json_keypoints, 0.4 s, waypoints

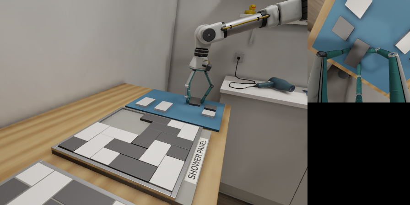R 465 -587 21, 0 0 -100, 100 9 0, 61, tips 0 -39 199, 31 19 199, -30 19 199. Base. Camera 373 253 303, 30 -88 -36, -93 -35 8
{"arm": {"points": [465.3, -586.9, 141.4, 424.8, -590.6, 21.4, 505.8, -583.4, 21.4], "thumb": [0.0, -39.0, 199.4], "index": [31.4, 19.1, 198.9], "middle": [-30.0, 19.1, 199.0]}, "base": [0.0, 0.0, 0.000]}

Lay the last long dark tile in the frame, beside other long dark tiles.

{"arm": {"points": [479.1, -538.5, 161.4, 446.1, -541.6, 41.4, 512.2, -536.4, 41.4], "thumb": [0.0, -32.7, 198.7], "index": [30.3, 14.1, 198.9], "middle": [-28.2, 12.8, 199.0]}, "base": [-0.1, 0.3, 0.000]}
